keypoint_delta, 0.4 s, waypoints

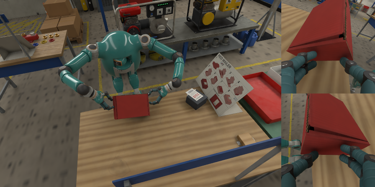R -275 834 690, 52 83 19, 10 16 -98, 44, tips 0 -29 144, 12 34 146, -12 32 147. L -2 905 771, -86 46 -21, -34 -22 92, 48, tips 0 34 146, 12 -32 146, -12 -32 147. Base. Camera 1812, -6 73 68, 100 8 0

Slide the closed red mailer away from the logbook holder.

R401543510525498470530471460t500496501i500498500m500500500 L404505496516529468518498475t500499500i500500500m500500500
